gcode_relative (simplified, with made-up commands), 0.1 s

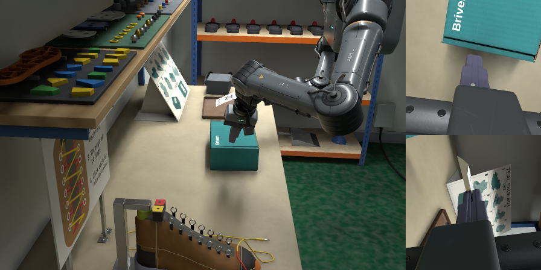R 352 -158 165, 99 8 -14, 14 1 99, 0. L 379 186 136, 24 -38 -89, -97 -13 -20, 0. Base. Camera 330 1507 739, 10 -91 -41, -99 -12 1

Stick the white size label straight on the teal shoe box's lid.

T1 G91 G1 X-1.8 Y29.8 Z-1.8 A0.0 B0.0 C0.3 S0.1
T2 G91 G1 X0.0 Y0.0 Z0.0 A0.0 B0.0 C0.0 S0.1
